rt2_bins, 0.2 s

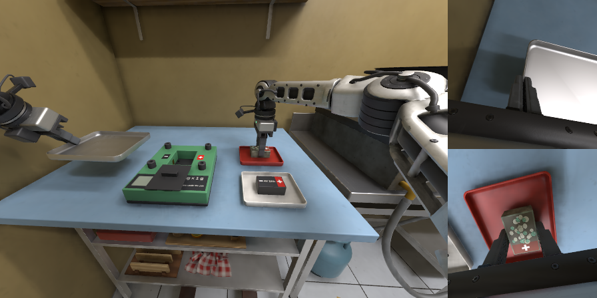R 565 -312 31, 0 0 -100, 94 -35 0, 44. L 633 266 118, 60 -23 -77, -35 -93 0, 2. Base. Camera 128 -28 291, 85 -27 -46, -31 -95 0

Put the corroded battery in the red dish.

0 128 128 127 128 128 128 175 128 128 128 128 128 128 254 128 128 128
